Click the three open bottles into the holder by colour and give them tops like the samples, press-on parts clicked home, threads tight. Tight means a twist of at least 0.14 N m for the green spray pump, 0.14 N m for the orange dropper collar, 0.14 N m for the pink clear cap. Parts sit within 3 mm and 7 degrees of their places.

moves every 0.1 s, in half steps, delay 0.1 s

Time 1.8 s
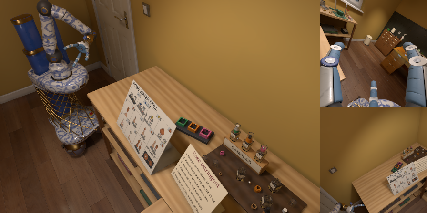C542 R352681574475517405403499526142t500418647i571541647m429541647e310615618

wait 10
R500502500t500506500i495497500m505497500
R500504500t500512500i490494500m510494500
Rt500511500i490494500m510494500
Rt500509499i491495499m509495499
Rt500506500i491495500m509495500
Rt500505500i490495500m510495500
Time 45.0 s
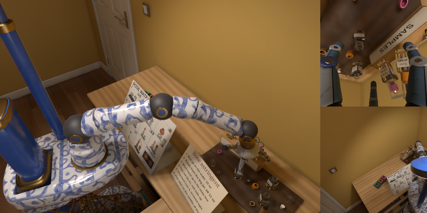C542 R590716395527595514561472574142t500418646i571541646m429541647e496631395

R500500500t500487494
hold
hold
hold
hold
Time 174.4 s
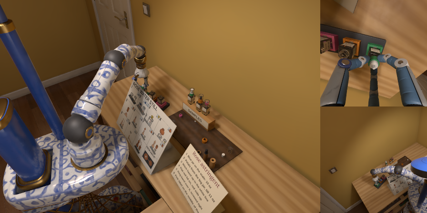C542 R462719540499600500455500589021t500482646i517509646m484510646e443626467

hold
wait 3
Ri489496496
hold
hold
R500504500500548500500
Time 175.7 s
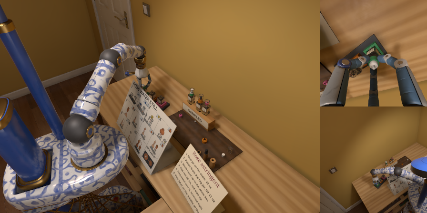C542 R462719540500600500550500586021t500482646i516509646m484509647e438625469

R500506498500622502500
R500506498500620500500
R498506500500622500500
R498506500500622500500
R498506500500622500500
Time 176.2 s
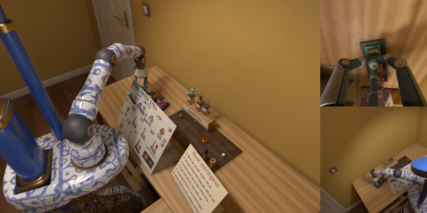C542 R462719540500600501600500496021t500482646i516509646m484509647e433625470

R498506498500614500500
R498506498500574500500
hold
R500506498500506502500
hold
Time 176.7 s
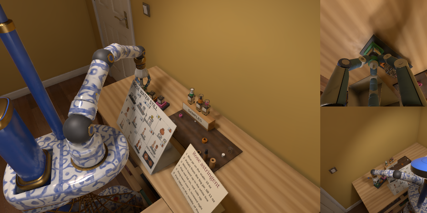C542 R462719540500600501584500445021t500482646i517509646m484509647e430626471

hold
R498506500498500500500
hold
hold
R500504500500538500500
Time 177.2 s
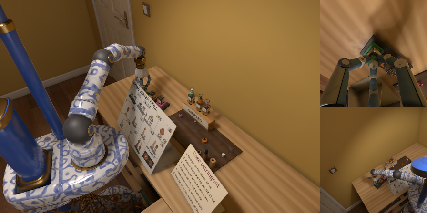C542 R462719540500600500583500445021t500482646i517509646m484509647e430626471

R500506500500574500500
R500506500500590500500e480514510
R500506500500592500500
R500506500500594500500
R500506500500594502500
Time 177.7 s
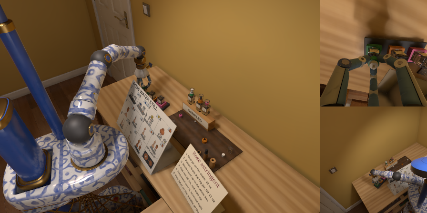C542 R463719540501600500524500403021t500482646i516509646m484509647e426628472

R500506500500594502500
R500506500500588500500
R500506500500556500500
R498506500498522500500
hold
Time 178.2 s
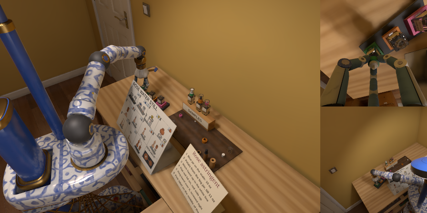C542 R463719540500600500467500406021t500482646i516509646m483509647e424630473

R498506500500502500500
hold
Rt500506498m511495495
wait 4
Rt500503499i495498498m505497498
R500504500t500500499i499500500m501500500
Rt500499500i501500500m499500500
Rt500498500i501501500m499501500
Rt500498501i502501500m498501500
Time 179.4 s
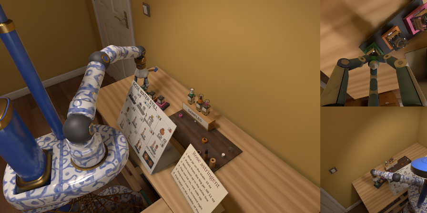C542 R463719540500600500466500406024t500480646i517510647m482510647e424630473

Rt500497500i502502500m498501500
Rt500495500i505503500m494504500
Rm493504500
Rm493504500
Rm495503500
